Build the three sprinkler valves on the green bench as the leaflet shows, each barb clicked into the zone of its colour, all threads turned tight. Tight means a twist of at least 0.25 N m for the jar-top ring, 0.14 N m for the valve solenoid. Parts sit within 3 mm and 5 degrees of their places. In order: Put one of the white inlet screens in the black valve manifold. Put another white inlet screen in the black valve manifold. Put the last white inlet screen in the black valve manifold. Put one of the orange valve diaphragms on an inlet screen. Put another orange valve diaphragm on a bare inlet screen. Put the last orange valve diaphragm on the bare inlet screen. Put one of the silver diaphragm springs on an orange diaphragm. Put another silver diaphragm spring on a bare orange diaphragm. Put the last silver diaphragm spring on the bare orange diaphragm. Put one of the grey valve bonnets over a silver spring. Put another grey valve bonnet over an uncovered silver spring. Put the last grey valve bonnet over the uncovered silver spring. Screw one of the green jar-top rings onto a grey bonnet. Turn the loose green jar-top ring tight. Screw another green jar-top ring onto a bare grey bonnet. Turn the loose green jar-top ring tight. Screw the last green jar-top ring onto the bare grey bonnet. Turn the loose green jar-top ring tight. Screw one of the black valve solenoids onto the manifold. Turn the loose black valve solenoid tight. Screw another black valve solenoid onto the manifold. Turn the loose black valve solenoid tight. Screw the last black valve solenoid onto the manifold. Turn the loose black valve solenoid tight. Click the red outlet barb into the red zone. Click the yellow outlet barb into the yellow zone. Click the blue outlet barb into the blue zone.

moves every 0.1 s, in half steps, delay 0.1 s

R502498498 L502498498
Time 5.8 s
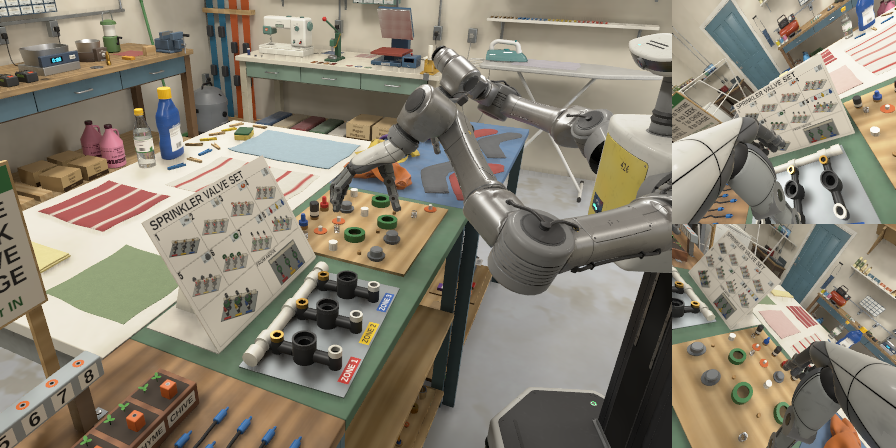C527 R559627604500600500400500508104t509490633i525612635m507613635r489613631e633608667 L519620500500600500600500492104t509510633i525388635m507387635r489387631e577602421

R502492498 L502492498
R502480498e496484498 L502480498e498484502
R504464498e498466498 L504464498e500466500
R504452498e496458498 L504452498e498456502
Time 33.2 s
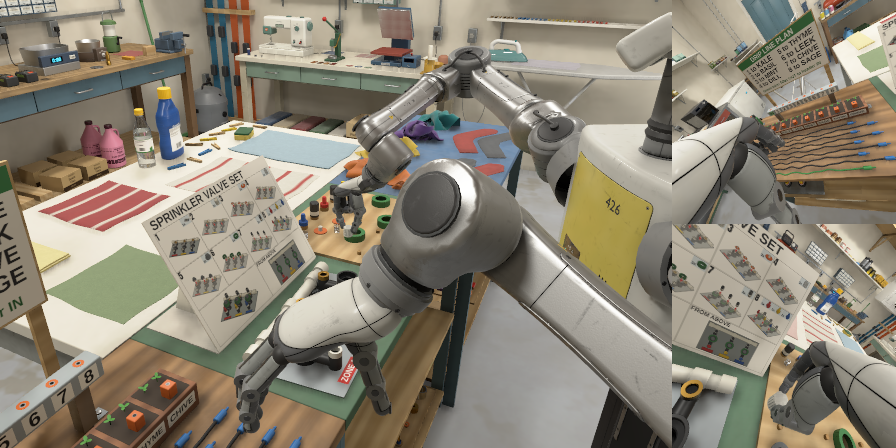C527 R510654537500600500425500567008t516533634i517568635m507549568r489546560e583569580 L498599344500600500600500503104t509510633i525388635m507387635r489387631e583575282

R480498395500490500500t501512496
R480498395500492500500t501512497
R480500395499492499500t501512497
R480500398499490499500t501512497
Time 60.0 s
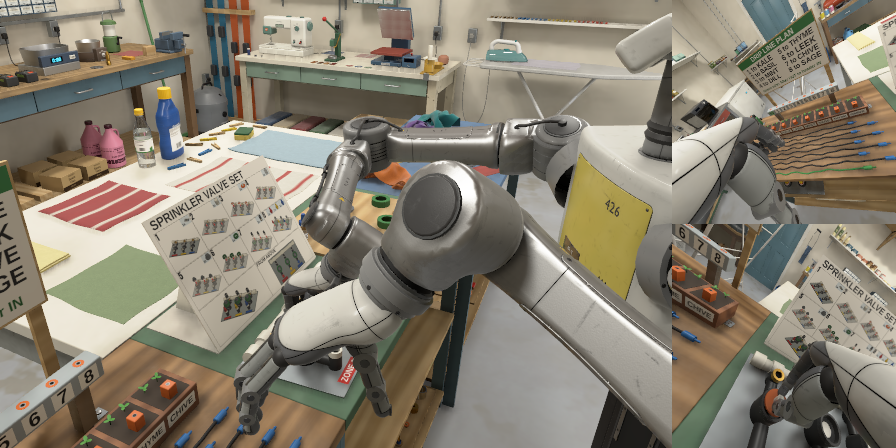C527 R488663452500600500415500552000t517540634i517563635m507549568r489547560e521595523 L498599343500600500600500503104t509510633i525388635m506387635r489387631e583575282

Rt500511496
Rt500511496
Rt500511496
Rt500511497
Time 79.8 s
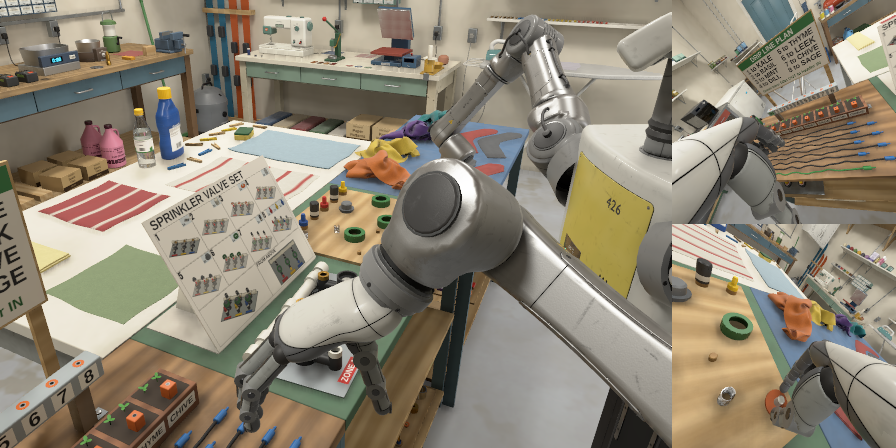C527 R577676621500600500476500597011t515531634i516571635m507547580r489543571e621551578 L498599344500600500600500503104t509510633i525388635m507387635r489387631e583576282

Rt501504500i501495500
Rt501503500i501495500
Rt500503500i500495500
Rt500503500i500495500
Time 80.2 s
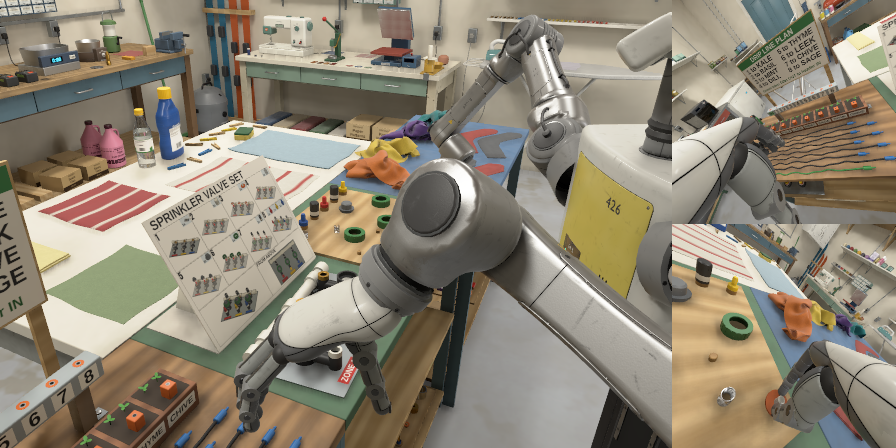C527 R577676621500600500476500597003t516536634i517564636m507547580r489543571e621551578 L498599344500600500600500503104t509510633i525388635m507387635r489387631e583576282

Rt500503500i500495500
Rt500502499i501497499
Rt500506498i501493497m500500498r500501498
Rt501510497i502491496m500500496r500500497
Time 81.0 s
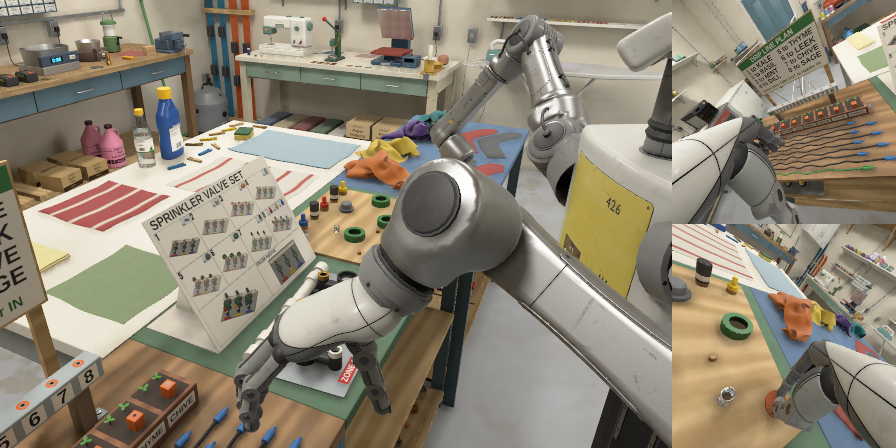C527 R577676621500600500476500597000t517538634i518561635m507547575r489544567e621551578 L498599344500600500600500503104t509510633i525388635m506387635r489387631e583576282

Rt501510497m500500497r500501497
Rt501510497m500500497r500501497
Rt501510497m500500497r500501497
R503498497
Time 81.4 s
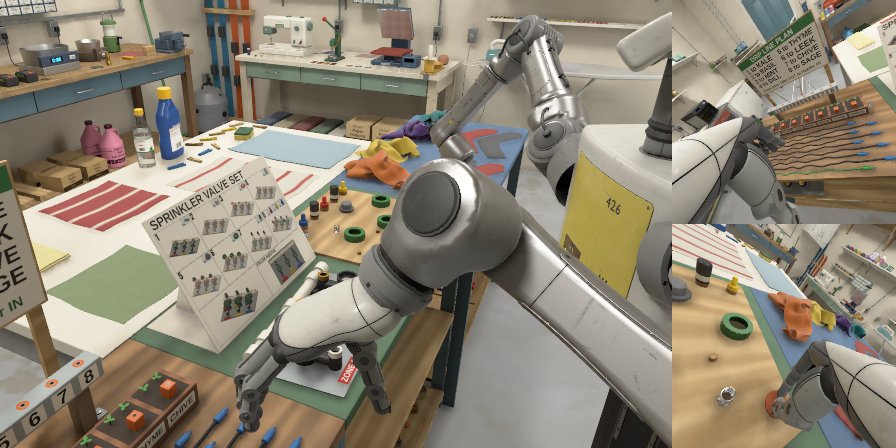C527 R577676621500600500476500597000t516538634i517561635m507547571r489545563e621551578 L498599344500600500600500503104t509510633i525388635m507387635r489387631e583576282

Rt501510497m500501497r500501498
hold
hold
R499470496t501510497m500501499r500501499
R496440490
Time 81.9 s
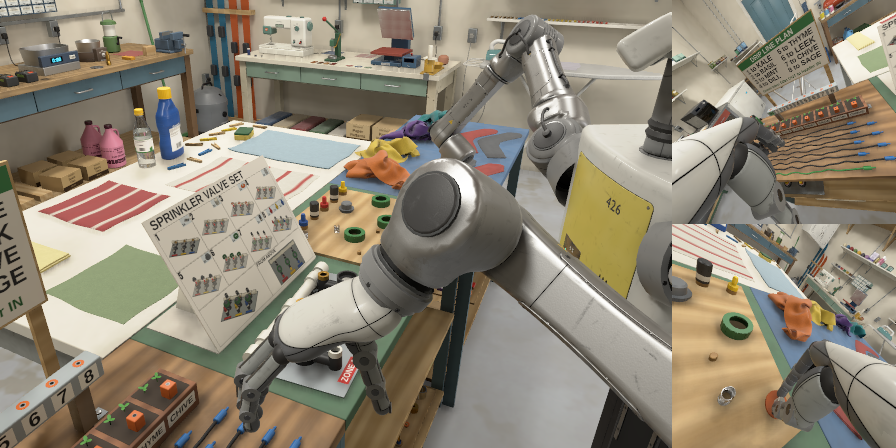C527 R577676621500600500476500597000t516538634i517561635m507548568r489546561e622551578 L498599344500600500600500503104t509510633i525388635m507387635r489387631e583576282

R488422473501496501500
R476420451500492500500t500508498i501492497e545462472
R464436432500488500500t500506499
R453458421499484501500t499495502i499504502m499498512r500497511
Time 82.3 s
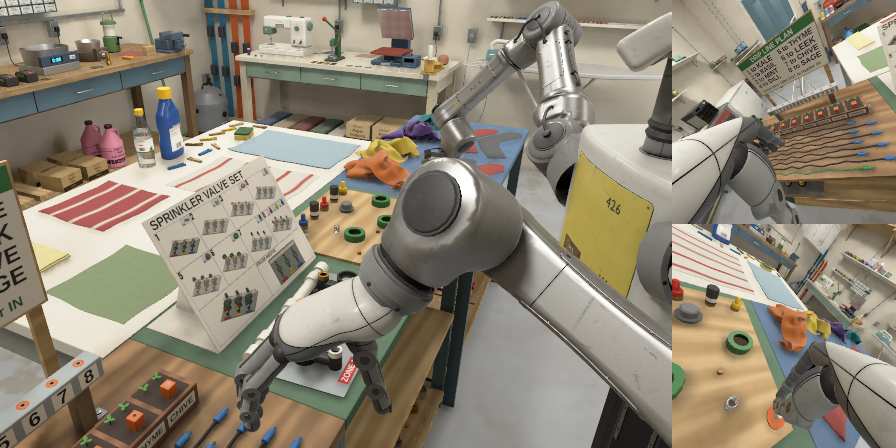C527 R573659614500600501472499596000t517543633i518555634m507549568r489546560e632541572 L498599344500600500600500503104t509510633i525388635m507387635r489387631e583576282

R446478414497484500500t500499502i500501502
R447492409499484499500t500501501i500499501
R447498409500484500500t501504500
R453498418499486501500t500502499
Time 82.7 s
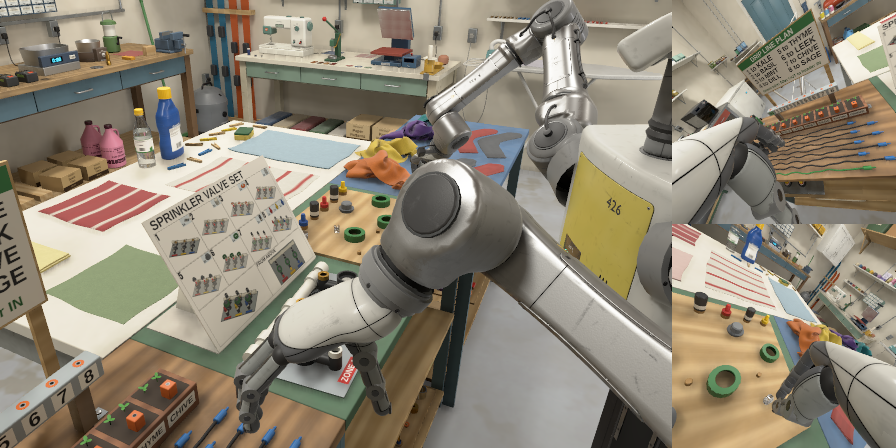C527 R562655597500600501462499592000t517541635i518557636m506547579r489543571e631541572 L498599344500600500600500503104t509510633i525388635m507387635r489387631e583576282

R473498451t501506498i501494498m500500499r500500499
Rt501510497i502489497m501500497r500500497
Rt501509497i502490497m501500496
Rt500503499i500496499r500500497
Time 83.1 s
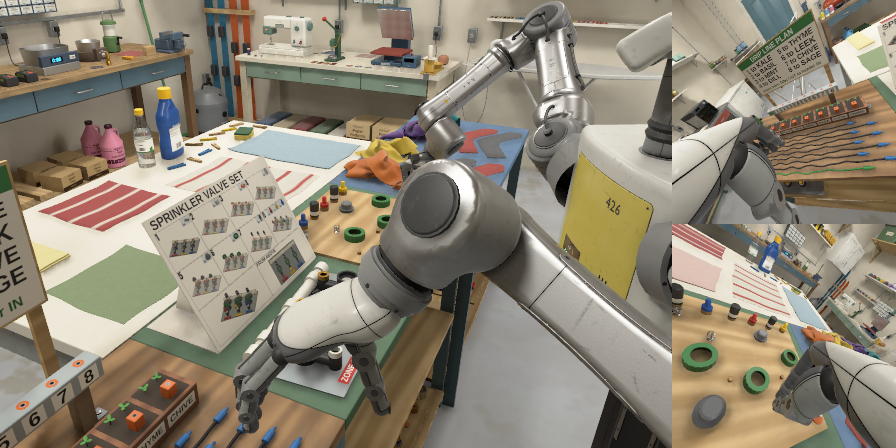C527 R556655586500600501456500590000t517543634i518555635m506547579r489543570e628543574 L498599344500600500600500503104t509510633i525388635m507387635r489387631e583576282

R507492507500502500500t500502499i500497499
R518476522500504500500t499496499i499505500m500500501r500500501
R536470543500508500500t498490500i498514501m500500504r500500503
R555476567500514500500t498489500i498517501r500500504
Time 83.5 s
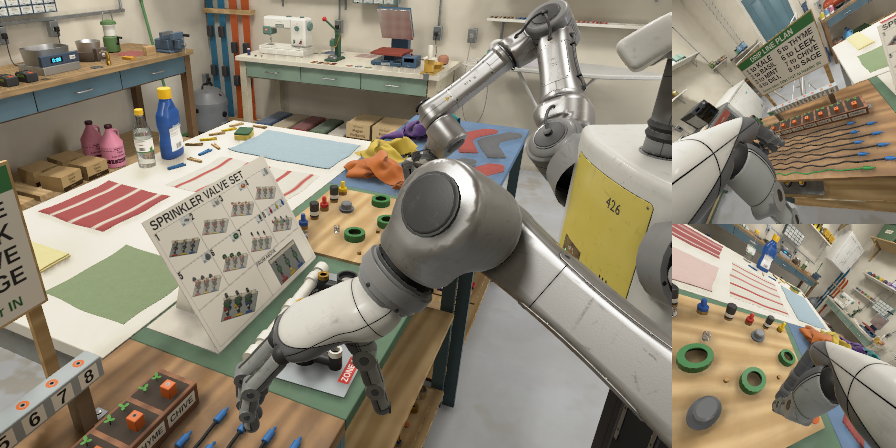C527 R557653588500600500458500591000t517541634i518555635m507547576r489543568e630542573 L498599344500600500600500503104t509510633i525388635m507387635r489387631e583576282

R566486581500516500500i499514499
R567496585500516500500i499506499
R563508584500516500500t500499500e509496495
R557524575500516500500
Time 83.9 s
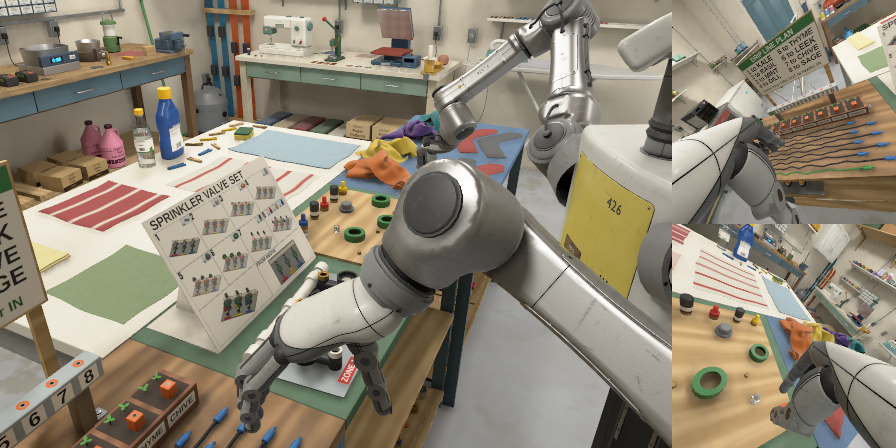C527 R570650605500600500468500595012t515531634i516571636m507547580r489543571e635536568 L498599344500600500600500503104t509510633i525388635m507387635r489387631e583576282

R548538562501512501500
R536548543501508501500
R522554526500506500500
R511554512
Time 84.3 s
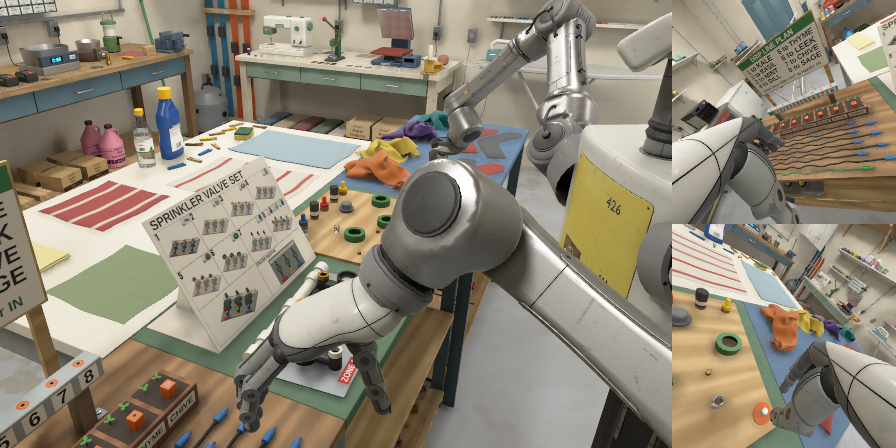C527 R580658619500600499477500597012t515530634i516571636m507547580r489543572e633539570 L498599344500600500600500503104t509510633i525388635m507387635r489387631e583576282

R504540502
R501518499503500500500
hold
hold
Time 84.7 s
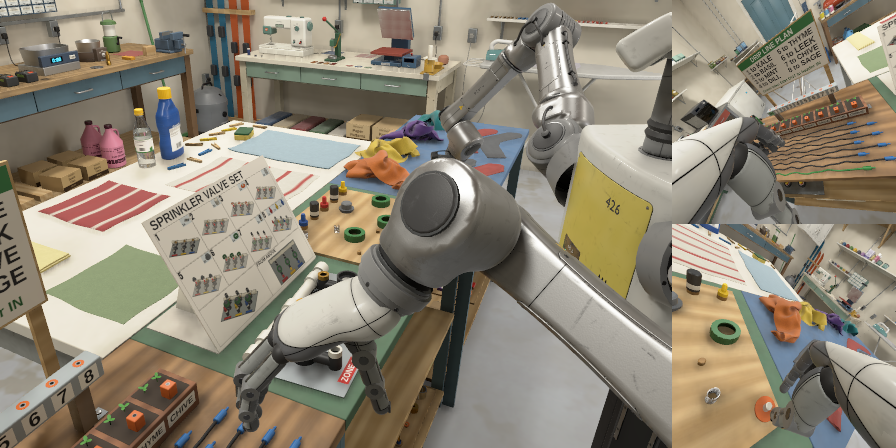C527 R581667621500600499478501598012t515530634i516571636m507547580r489543572e629544574 L498599344500600500600500503104t509510633i525388635m507387635r489387631e583576282

hold
R500516497
R499532499501500499500
R499538499
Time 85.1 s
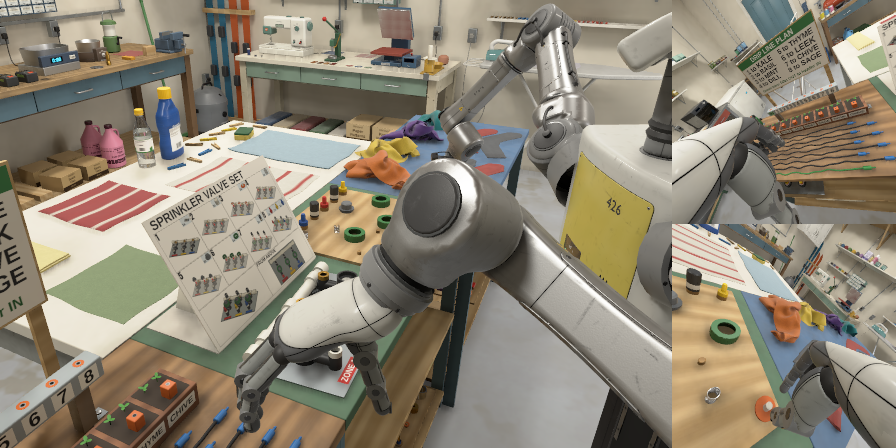C527 R582669621500600500478500598012t515530634i516571636m507547580r489543572e628545575 L498599344500600500600500503104t509510633i525388635m507387635r489387631e583576282

R501536499
R501520499
hold
R503498497
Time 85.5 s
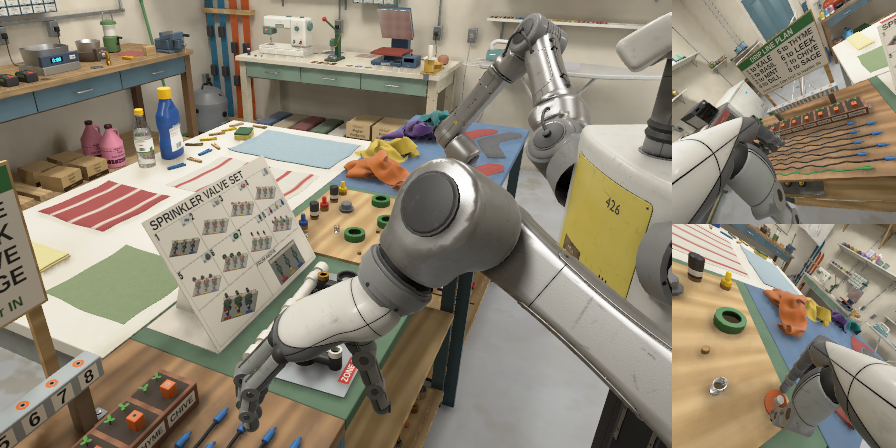C527 R581676621500600500478500598012t515530634i516571636m507547580r489543572e623550578 L498599344500600500600500503104t509510633i525388635m507387635r489387631e583576282

Rt500502500i500498500
Rt501505500i501494500
hold
Rt501505500i501494500
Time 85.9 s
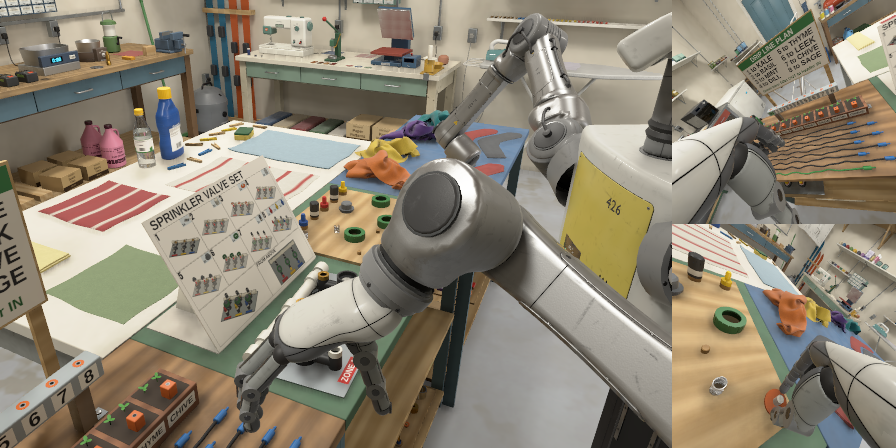C527 R581676621500600501478500598009t516532634i516569636m507547580r489543572e623550578 L498599344500600500600500503104t509510633i525388635m507387635r489387631e583576282

Rt501504500i501494500
Rt501504500i501494500
Rt501504500i501494500
Rt500503499i500496498r500500499
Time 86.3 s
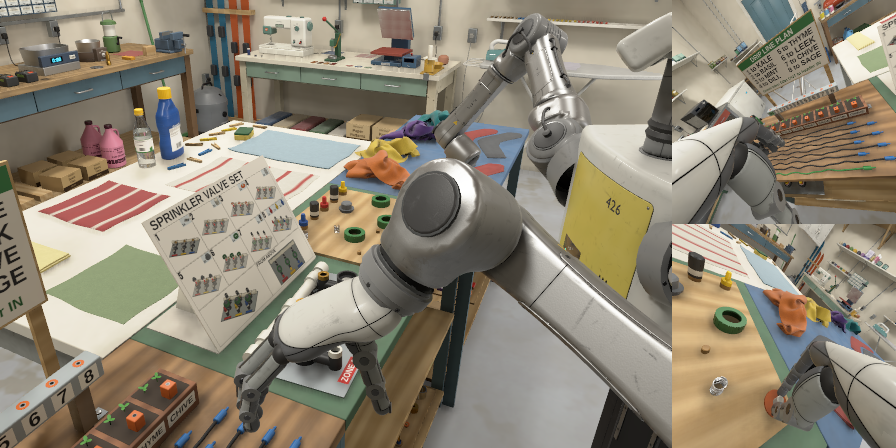C527 R581676621500600500478500598002t516537634i517562636m507547580r489543572e623550578 L498599344500600500600500503104t509510633i525388635m507387635r489387631e583576282

Rt501508497i501492496m500500498r500500497
Rt501512496i501489495m500500496
Rt501512496r500500497
Rt501511497m500500497r500500497
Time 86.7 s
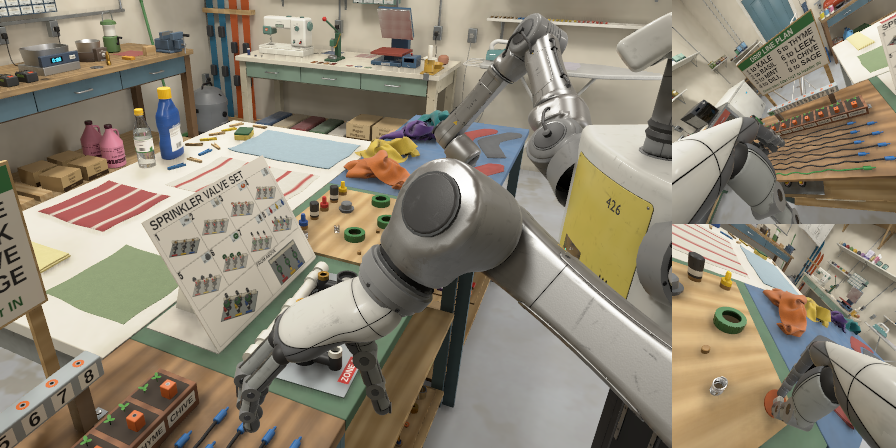C527 R581676621500600500478500598000t516538634i517561635m507547578r489543569e623550578 L498599344500600500600500503104t509510633i525388635m507387635r489387631e583576282

Rt501511497m500500497r500500497
Rt501511497m500500497r500500497
Rt501511497m500500497r500501497
R501492499t501511496m500500497r500501497
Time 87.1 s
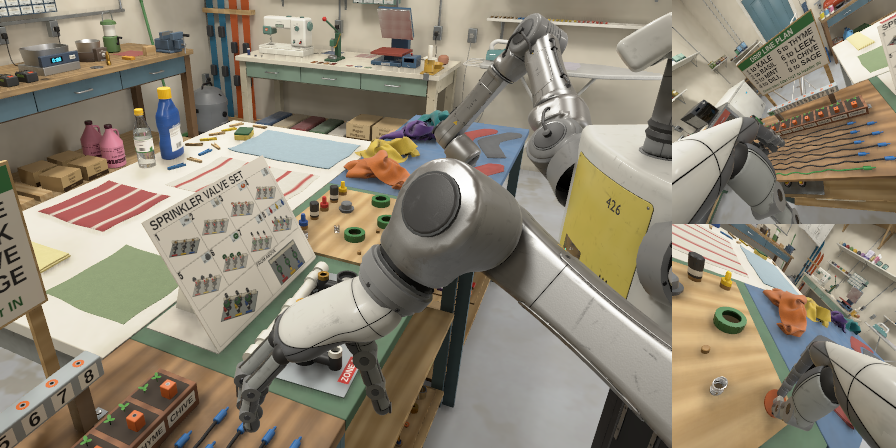C527 R581676621500600500478500598000t516538634i517561635m507547574r489544566e623550578 L498599344500600500600500503104t509510633i525388635m507387635r489387631e583576282

R502468496t501510496i502489496m500500497r500501497
R497442489t501510496m500500497r500501497e539470480
R485424473500496500500t501510497m500500497
R473420454499490501500t501511497m500501498r500501499
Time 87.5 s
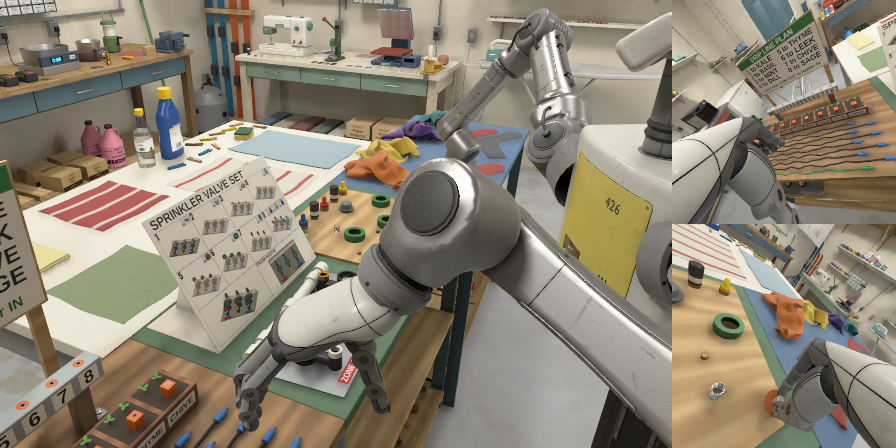C527 R580668619501600501478499598000t517538633i517561635m507547570r489545561e630544574 L498599344500600500600500503104t509510633i525388635m507387635r489387631e583576282

R461436435499488501500t501511497m500501498r500501499
R451458419500486500500t501511497
R446478414500484500500t501511497
R444492412499484501500t501511497
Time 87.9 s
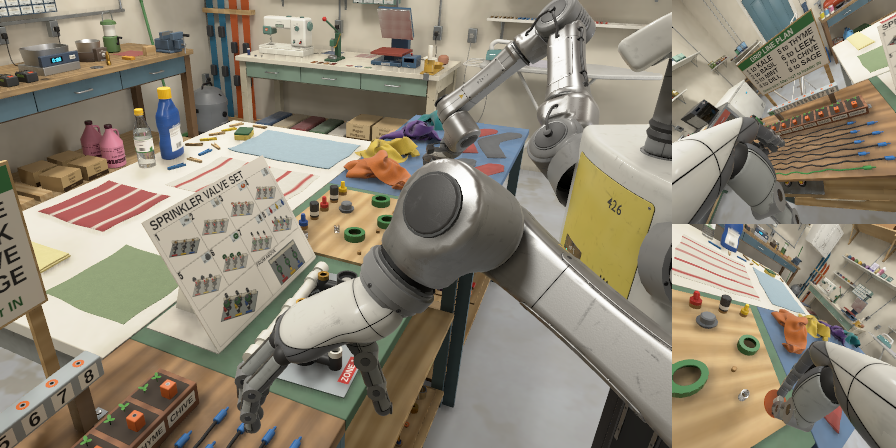C527 R572656606500600501470499595001t516538634i518561635m507549568r489546560e634539570 L498599344500600500600500503104t509510633i525388635m507387635r489387631e583576282

R445498409499482501500t501511497
R445498409500482500500t501511497e475526521
R445498409499484499500t501511497
R445500409497484500500t501511497
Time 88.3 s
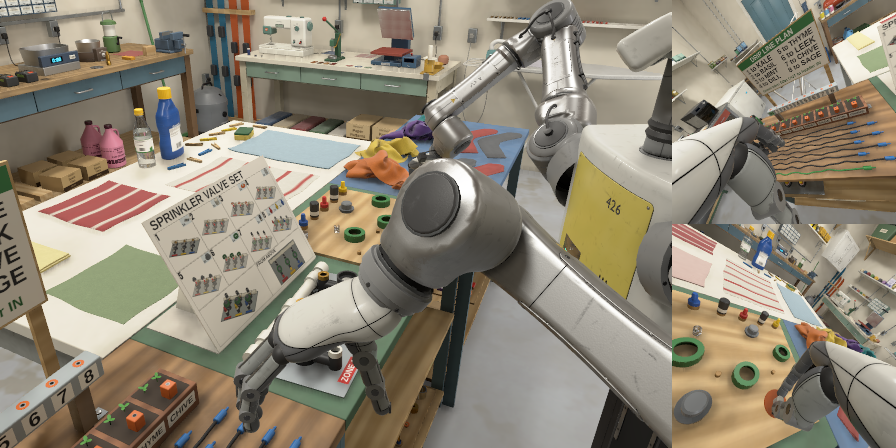C527 R558655584500600501456499590001t516538634i518561635m507549568r489546560e629544574 L498599344500600500600500503104t509510633i525388635m507387635r489387631e583576282

R445500409499484501500t501511497
R443500411500484500500t501511497
R445500409500484500500t501511497
R445500409499482501500t501511497
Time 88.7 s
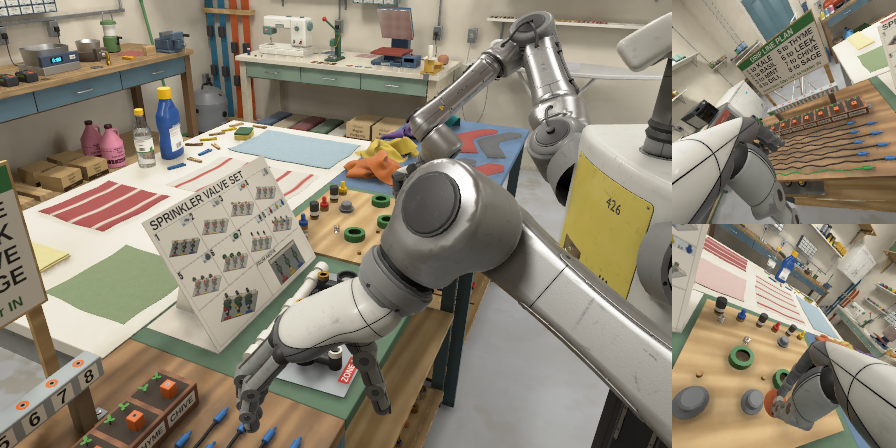C527 R547655567500600501447499585001t516538634i518561635m507549568r489546560e619550578 L498599344500600500600500503104t509510633i525388635m507387635r489387631e583576282

R446500411499482501500t501511496
R446498411500484500500t501511496
R445498409500484500500t501511496
R445500409500484500500t501511497
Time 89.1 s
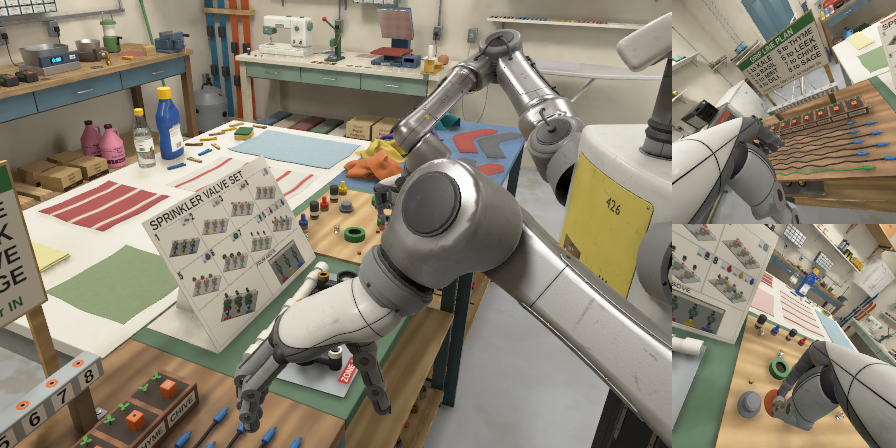C527 R534655547500600501437499577001t516538634i518561635m507549568r489546560e602560582 L498599344500600500600500503104t509510633i525388635m507387635r489387631e583575282

R444500412500484500500t501511497e397544487
R444500412499484501500t501511497
R446502411499482501500t501511497
R447506412500484500500t501511497
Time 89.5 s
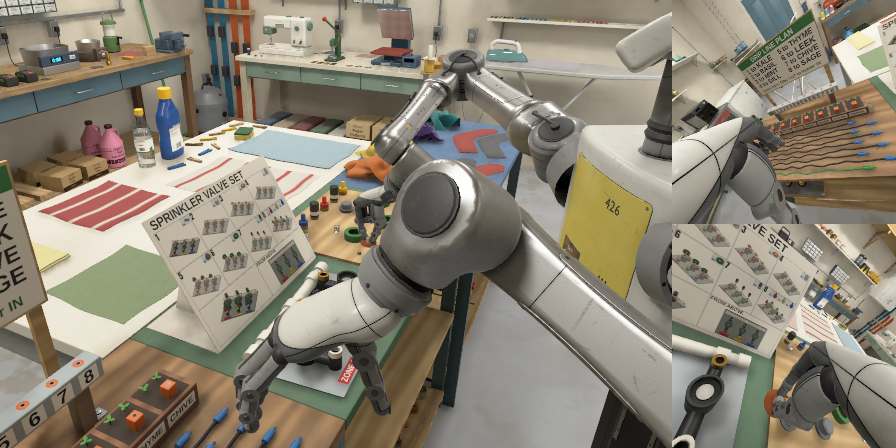C527 R521655527500600501428499569001t516538634i518561635m507549568r489546560e579571579 L498599344500600500600500503104t509510633i525388635m507387635r489387631e583576282

R454512425500486500500t501511497
R465520440499488501500t501511497
R480530464t501511497
R493534487499498501500t501511496
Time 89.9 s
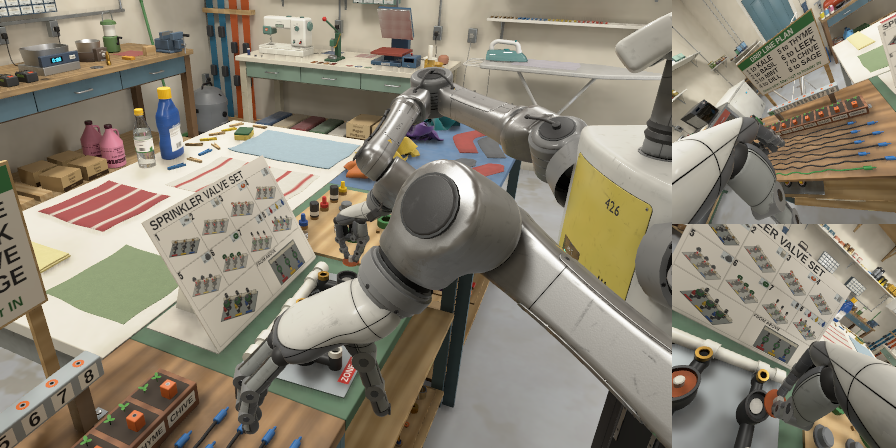C527 R510659509500600501420500560001t516538634i518561635m507549568r489546560e559581571 L498599344500600500600500503104t509510633i525388635m507387635r489387631e583575282

R501522499t501511496
Rt501511496
R503500500t501511497
Rt500511497
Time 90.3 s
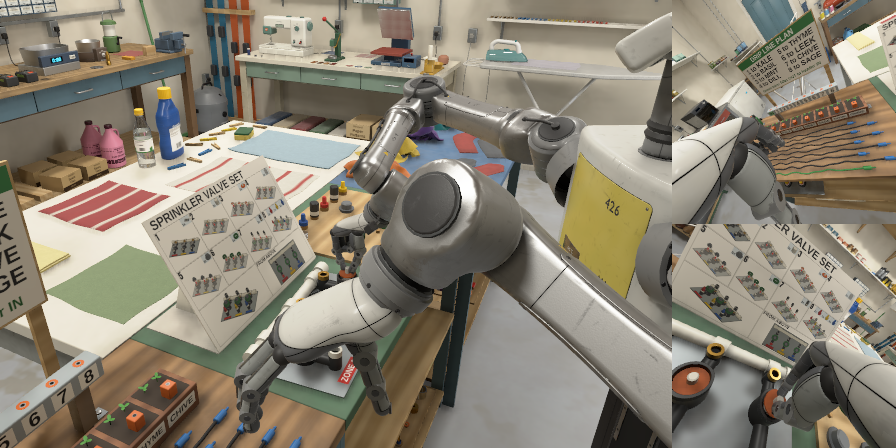C527 R510663509500600500420500560001t517538634i518561635m507549568r489546560e558583570 L498599344500600500600500503104t509510633i525388635m507387635r489387631e583575282

Rt500511497
Rt501511497
R503498503t501511497
Rt501511497
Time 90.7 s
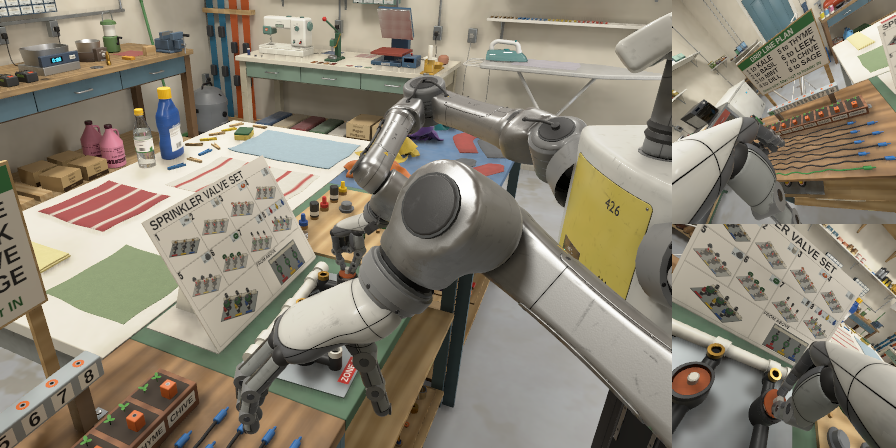C527 R510663509500600500420500560001t516538634i518561635m507549568r489546560e558583570 L498599344500600500600500503104t509510633i525388635m507387635r489387631e583576282

Rt501511496
R501500501t501511496
Rt501511496
Rt500511497
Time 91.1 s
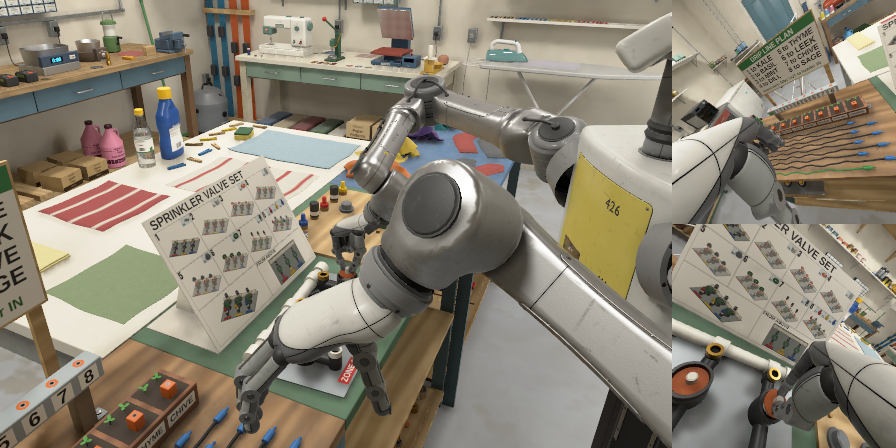C527 R510664509500600500420500560001t517538634i518561635m507549568r489546560e559583570 L498599344500600500600500503104t509510633i525388635m507387635r489387631e583576282

Rt500511497i501490497
Rt500511497
R501500501t501511497
R501506501t500511496i502489496
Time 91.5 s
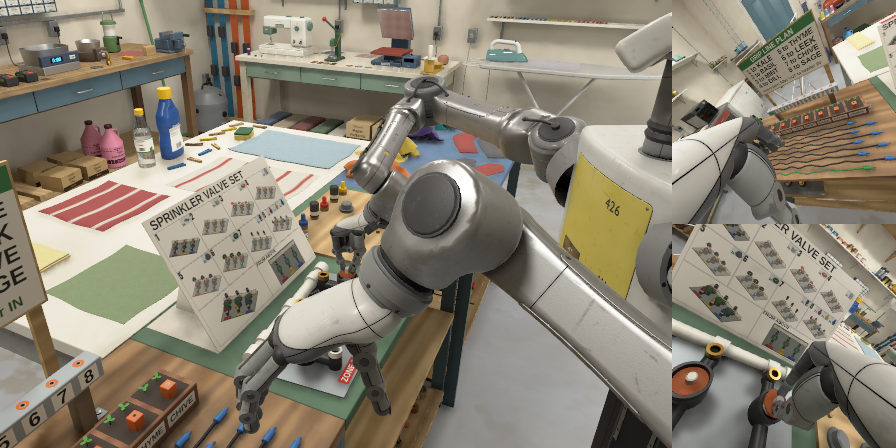C527 R510664509500600500420500560000t517538634i517561636m507548568r489546560e559583570 L498599344500600500600500503104t509510633i525388635m507387635r489387631e583576282

R503510500t500510496
R501512499t500510496
R501508499t500511497
Rt500511497
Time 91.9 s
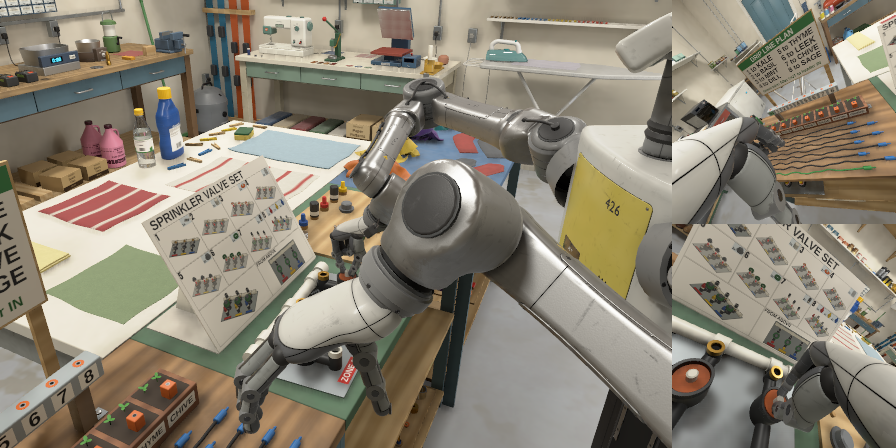C527 R510666509500600500420500560001t517538633i518561635m507548568r489546560e558584570 L498599344500600500600500503104t509510633i525388635m506387635r489387631e583576282

Rt500511497
Rt500511497
Rt500511497
R501500501t500506498i501495498
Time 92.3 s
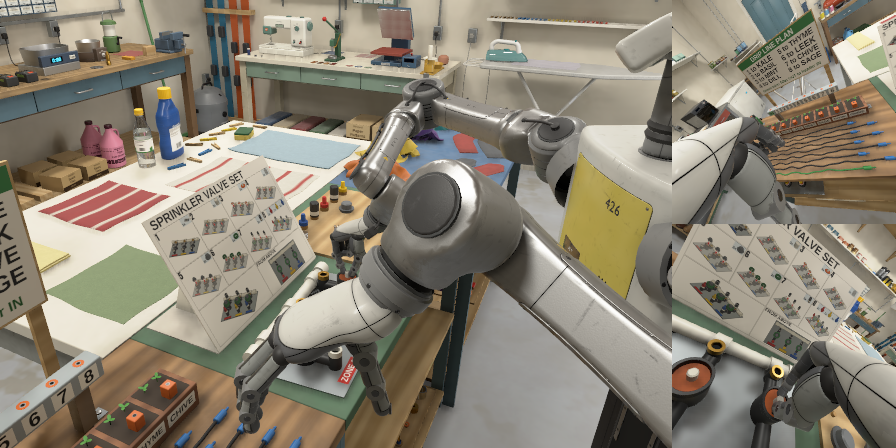C527 R510666509500600500420500560001t516538634i518561635m507548568r489546560e558585570 L498599344500600500600500503104t509510633i525388635m507387635r489387631e583576282

Rt500500499i500499500
Rt500499500i500501500
Rt500499500
Rt500499500i500501500
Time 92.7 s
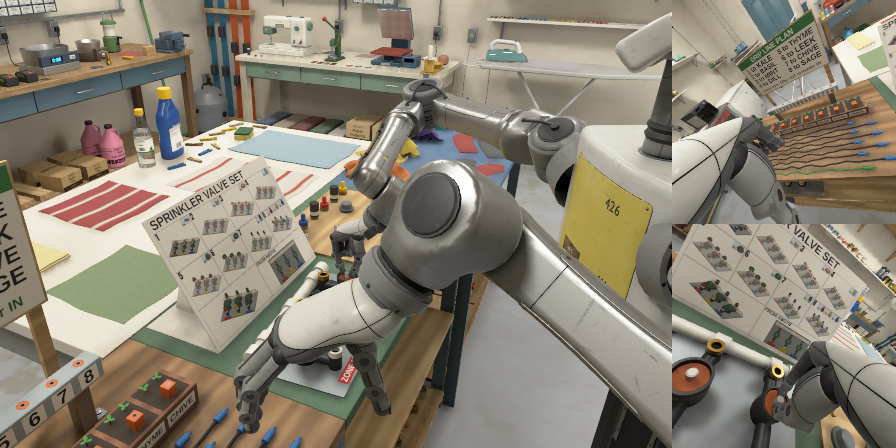C527 R510666509500600500420500560003t516536634i517562636m507548568r489546560e558585570 L498599344500600500600500503104t509510633i525388635m507387635r489387631e583576282

Rt500499500i500501500
Rt499496500i499505500m500500501r500500501
Rt499496500i499506500m500500502r500498505
Rm499499508r500499506
